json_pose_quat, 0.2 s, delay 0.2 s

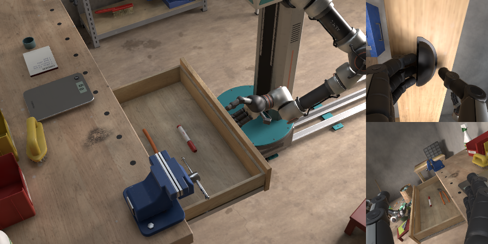R 657 -112 417, 10 99 -7, 91 -12 -40, 126, tips 0 -75 145, 23 74 147, 0 74 147, -23 74 147. L 360 366 46, 99 0 14, -14 0 99, 37, tips 0 29 145, 23 -26 146, 0 -26 146, -23 -26 146. Base. Camera 956 1357 1255, -26 -63 -73, -89 45 -6
{"right": {"position": [0.657, -0.112, 0.417], "rotation": [0.553, -0.632, -0.368, -0.400], "gripper": 0.126, "thumb": [0.000, -0.075, 0.145], "index": [0.023, 0.074, 0.147], "middle": [0.000, 0.074, 0.147], "ring": [-0.023, 0.074, 0.147]}, "left": {"position": [0.360, 0.366, 0.046], "rotation": [0.535, 0.464, 0.463, 0.533], "gripper": 0.037, "thumb": [0.000, 0.029, 0.145], "index": [0.023, -0.026, 0.146], "middle": [0.000, -0.026, 0.146], "ring": [-0.023, -0.026, 0.146]}, "base": [0.000, 0.000, 0.000]}

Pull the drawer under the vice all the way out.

{"left": {"position": [0.347, 0.367, 0.048], "rotation": [0.533, 0.466, 0.461, 0.534], "gripper": 0.059, "thumb": [0.000, 0.041, 0.145], "index": [0.023, -0.039, 0.146], "middle": [0.000, -0.039, 0.146], "ring": [-0.023, -0.039, 0.146]}}
